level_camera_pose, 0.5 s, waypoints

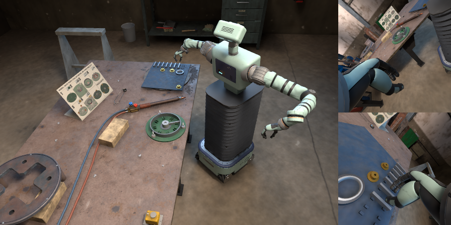R 2 1256 2119, -1 100 -1, -97 0 22, 20, tips 13 23 104, 18 55 105, 3 56 105. L 492 1119 998, 0 100 0, 98 0 -21, 19, tips 13 -24 104, 18 -56 106, 3 -55 105. Base. Camera 1361, -4 67 74, 100 7 0
R500814780499600499403500522020t500500500i500500500m500500500 L623780500500600500598500479019t500500500i500500500m500500500 B500500500

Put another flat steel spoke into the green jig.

R502815782500600500403500523020t500501500 Lt500501500
